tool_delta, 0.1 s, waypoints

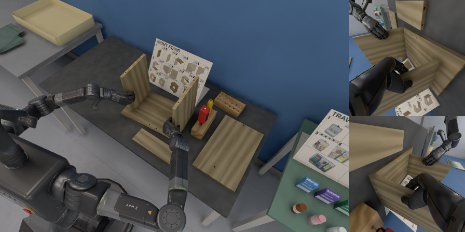R 11 910 560, 42 53 74, -90 14 42, 10, tips 16 34 124, 20 60 126, 4 58 125, -12 55 122, -28 55 109. L -258 909 760, 43 54 73, -81 -13 57, 10, tips 15 -34 124, 20 -60 126, 5 -58 125, -13 -56 122, -28 -55 110. Base. Camera 1050, 0 83 56, 100 0 0

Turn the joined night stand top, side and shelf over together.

R499503500500501500490t502528488i500484494m500492496r501496498l500501500 L501504500500500499490t503474489i499517494m500509496r501504498l500500500 B506539501
